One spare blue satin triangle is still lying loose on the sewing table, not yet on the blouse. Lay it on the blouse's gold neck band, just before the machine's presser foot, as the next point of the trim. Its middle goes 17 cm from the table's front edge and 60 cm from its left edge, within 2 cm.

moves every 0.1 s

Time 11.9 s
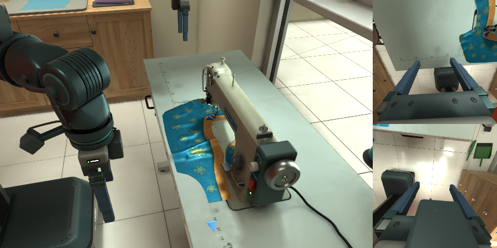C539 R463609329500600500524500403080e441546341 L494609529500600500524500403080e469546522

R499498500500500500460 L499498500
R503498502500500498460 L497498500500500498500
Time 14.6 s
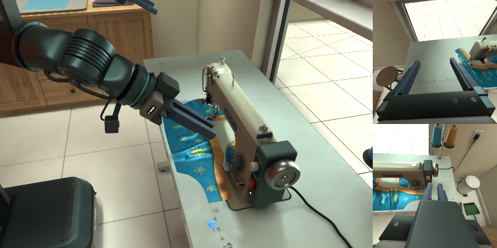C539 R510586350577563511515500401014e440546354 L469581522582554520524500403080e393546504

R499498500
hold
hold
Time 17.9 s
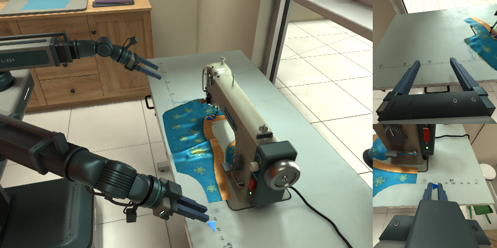C539 R510654350576564511515500401014e440612354 L469648522581555520524500403080e393612504

R499515500e497520500 L499516500e498520499
R499510500e498514500 L499511500e499514500
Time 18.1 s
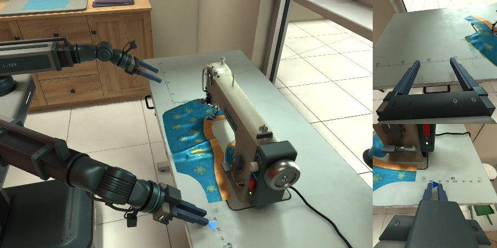C539 R510657350577563511515500401014e440617354 L468652522581554520524500403080e393617504

R499504500e499507500 L499505500e500507500
hold
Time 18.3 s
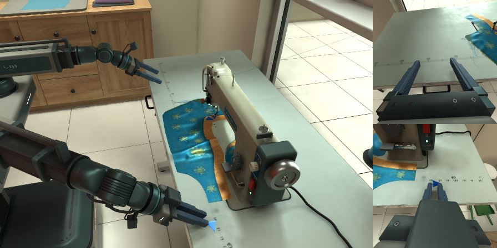C539 R510658350577563511515500401014e440618354 L468653522582554520524500403080e393618504

hold
hold
R500499500
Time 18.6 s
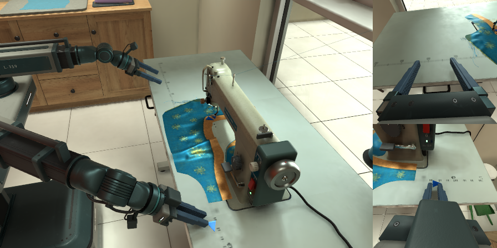C539 R510658350577563511515500401014e440618354 L468653522581554520524500403080e393618504

R502500500
R503501500501500501500
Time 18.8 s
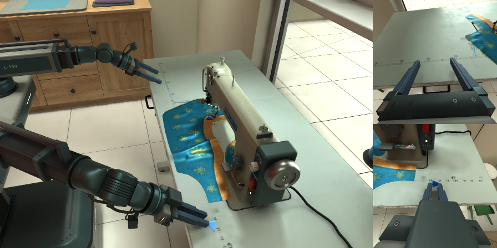C539 R511659350576564511515500401014e440618354 L468653522581554520524500403080e393618504

R504501500501500502500
R504502500500500502500
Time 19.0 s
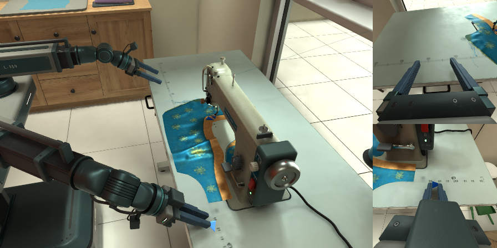C539 R512659350575565511515501401014e442618353 L468653522581554520524500403080e393618504

R504502501
R503501500499500501500
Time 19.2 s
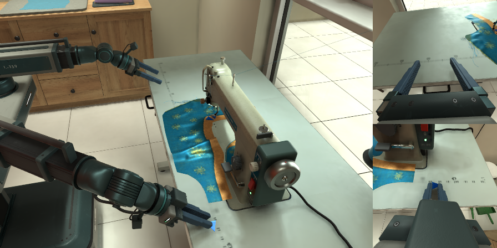C539 R513660350574566511515500401014e443618353 L468653522581554520524500403080e393618504

R503501500500500502500
R504502500500500502500
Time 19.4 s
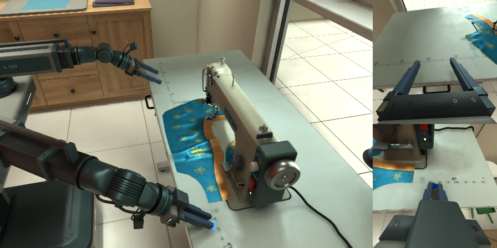C539 R514661350573567511515501401014e445618353 L468653522581554520524500403080e393618504

R504501500
R504501500499500501500
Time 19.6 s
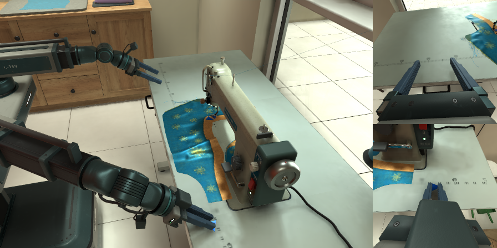C539 R515661350573568511515500401014e446618353 L468653522581554520524500403080e393618504

R504501500500500501500
R504501501500500501500
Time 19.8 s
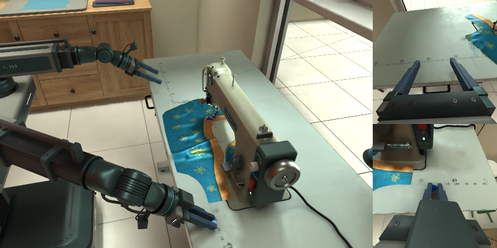C539 R516662350572569511515500401014e448618353 L468653522581554520524500403080e393618504

R504501501500500501500
R504501501500500501500
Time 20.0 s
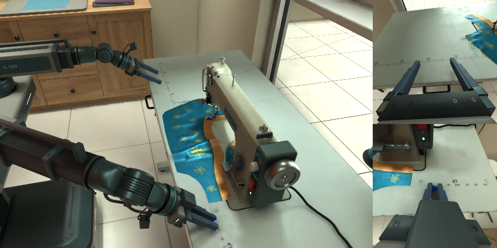C539 R517662350571569511515500401014e449618353 L468653522581554520524500403080e393618504

R504501501500500501500
R499498500500500500500
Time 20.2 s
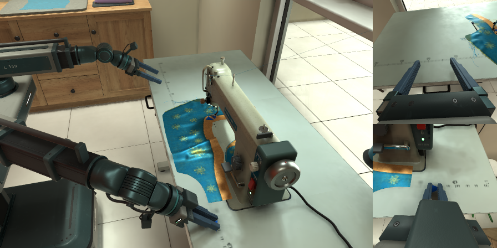C539 R518662350571570511514500401014e450618353 L468653522581554520524500403080e393618504

R497499500500500500500
hold
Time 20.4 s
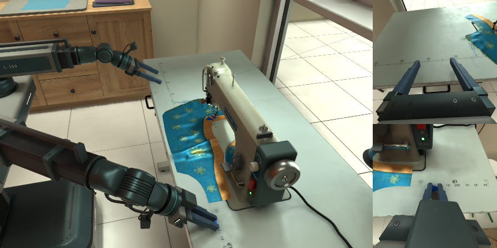C539 R517662350571569511514500401014e450618353 L468653522581554520524500403080e393618504

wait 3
R499500501500500501493
R499500501500500501493
R499500501500500501493
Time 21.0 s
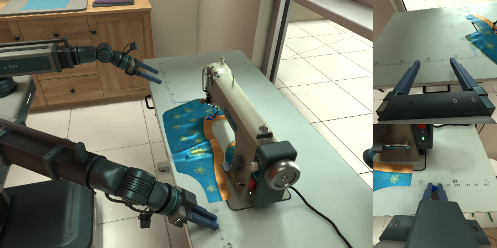C539 R517662350571570511514501401013e450618353 L468653522581554520524500403080e393618504

hold
hold
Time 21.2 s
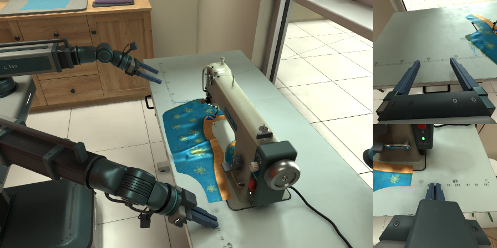C539 R517662350571570511514501401004e450618353 L468653522581554520524500403080e393618504

R500500500499500501495
hold
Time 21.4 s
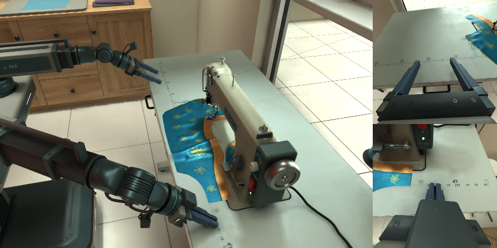C539 R517662350571570510514500401004e450618353 L468653522581554520524500403080e393618504

hold
hold
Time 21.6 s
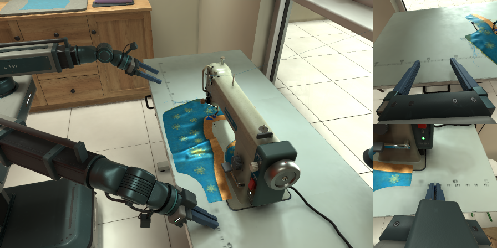C539 R517662350571570510514500401004e450618354 L468653522581554520524500403080e393618504

hold
hold
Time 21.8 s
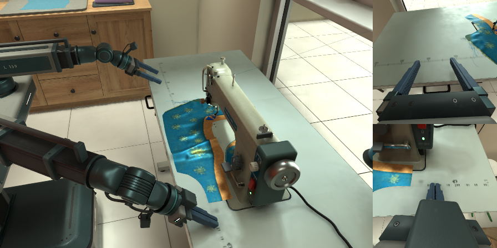C539 R517662350571570510514500401002e450618354 L468653522581554520524500403080e393618504

R499496500501499498500
R497489500501499494500
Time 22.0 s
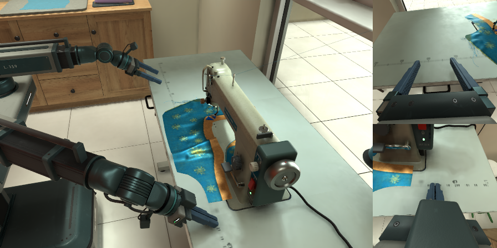C539 R517661350572568511515500401002e449618353 L468653522581554520524500403080e393618504

R495484500501500491500
R493482499501500490500
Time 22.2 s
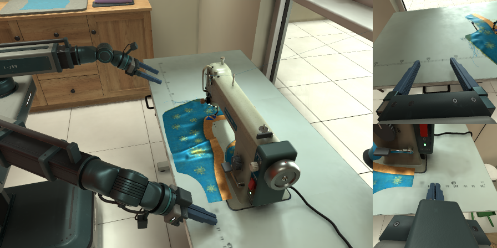C539 R516658350577563511515500401002e446618353 L468653522581554520524500403080e393618504

R494487499500500493500
hold
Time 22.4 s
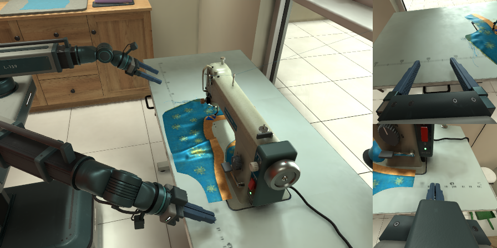C539 R515656350579560512515499401002e443618353 L468653522581554520524500403080e393618504

hold
R500498500
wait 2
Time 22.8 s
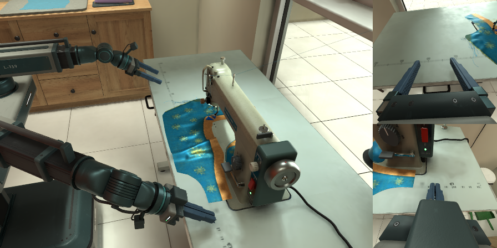C539 R515656350579560511515499401002e443618353 L468653522581554520524500403080e393618504

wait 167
R499495512501500498500
R499491525502500496500
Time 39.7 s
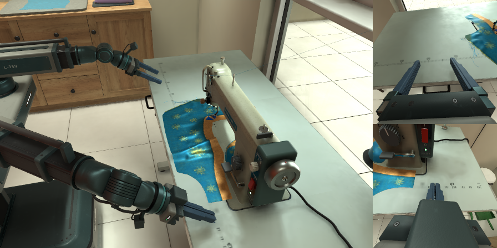C539 R515656351580559512515500401002e442618354 L468653522581554520524500403080e393618504

R498489538502500495500
R499490546501500496500
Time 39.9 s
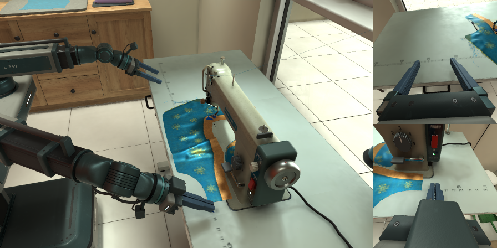C539 R515654359582556513515501401002e440618360 L468653522581554520524500403080e393618504

R499494552500499497500
R499496555
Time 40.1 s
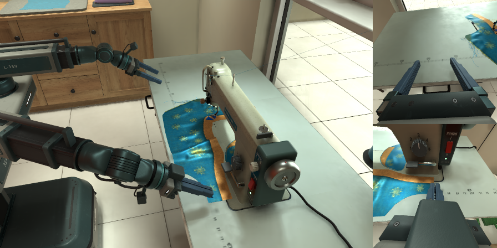C539 R515653370583554513515500401002e439618369 L468653522581554520524500403080e393618504

R499497555
R499498556
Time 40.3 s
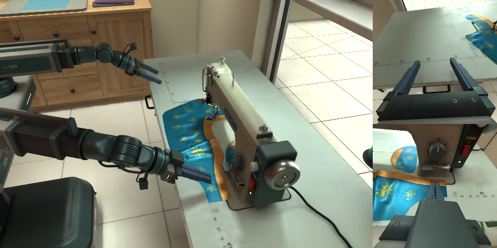C539 R514652381583554513515500401002e438618378 L468653522581554520524500403080e393618503

R499498556500499500500
R499498556
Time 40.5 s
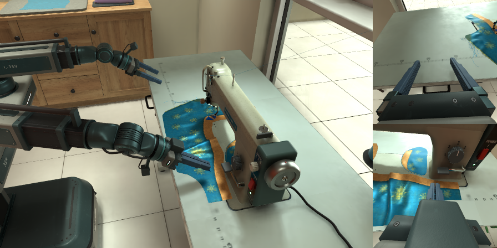C539 R514653393583554513516500401002e438618388 L468653522581554520524500403080e393618503

R500498555
R500498555501499500500
